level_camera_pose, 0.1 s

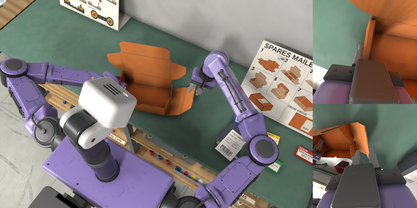R 129 985 624, -28 96 7, 93 29 -23, 24. L -203 1108 715, 9 89 45, 97 2 -24, 13. Base. Camera 1131, -3 87 49, 100 3 0
R532746406472596507593529477024 L449777429509589545597502476013 B500500500

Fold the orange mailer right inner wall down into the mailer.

R548758402457589511587545479024 L449778429506588547597506477006
